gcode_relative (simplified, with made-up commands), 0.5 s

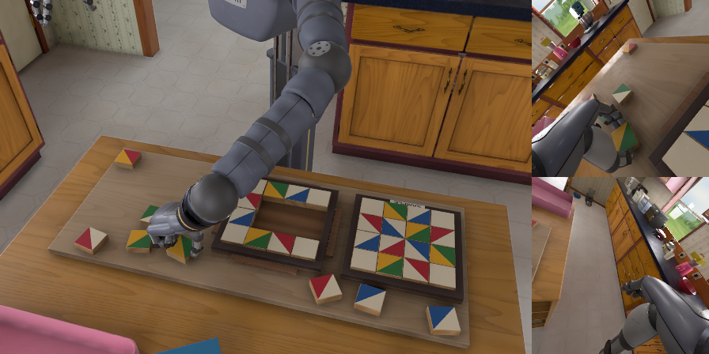R 484 -157 263, 0 0 -100, 100 0 0, 96, tips 15 -12 123, 21 106 124, 4 106 125, -13 107 122, -28 104 102. L 597 424 35, 0 0 -100, -28 96 0, 40, tips 15 -19 124, 24 -74 125, 6 -74 125, -10 -41 64, -21 -39 57. Base. Camera 873 974 754, -49 -55 -68, -75 67 0

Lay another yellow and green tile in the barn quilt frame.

T2 G91 G1 X-10.9 Y6.8 Z34.0 A0.3 B-0.3 C1.7 S25.0
T2 M100 (thumb) -0.8 4.3 1.6
T2 M100 (index) -0.3 -0.2 0.9
T2 M100 (middle) 0.5 -0.9 0.8
T2 M100 (ring) 0.1 0.1 -3.2
T2 M100 (little) 0.0 -0.5 -2.9
